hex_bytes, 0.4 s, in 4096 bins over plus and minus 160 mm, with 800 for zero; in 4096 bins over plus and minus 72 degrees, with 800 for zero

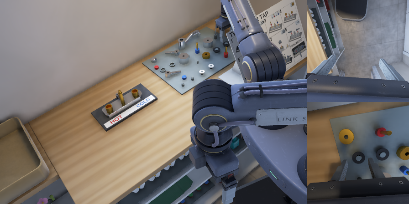R 253 914 1311, -1 100 0, -84 -1 -54, 52. L 48 592 340, 0 100 0, 35 0 -94, 110. Base. Camera 974, -10 71 70, 99 14 0

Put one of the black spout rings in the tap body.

80781389280080080087D800800800800800800000800800800
